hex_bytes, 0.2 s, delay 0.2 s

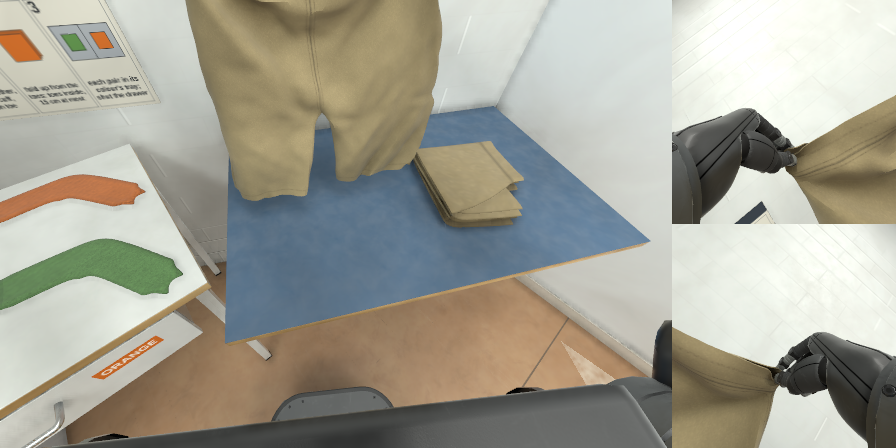R 139 20 556, -30 57 77, -21 -82 53, 0, tips 13 40 103, 18 50 106, 3 41 105, -11 39 102, -23 40 92. L -194 20 474, -1 57 82, 1 82 -57, 0, tips 13 -32 105, 18 -45 106, 4 -42 105, -11 -38 102, -23 -40 92. Base. Head -5 52. Camera 567, 0 79 61, 100 0 0

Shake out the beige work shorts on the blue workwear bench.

800800800800800800FEB800800800800800800800800800800800800800800800800800800800800800FFF800800800800800800800800800800800800800800800800800800800800
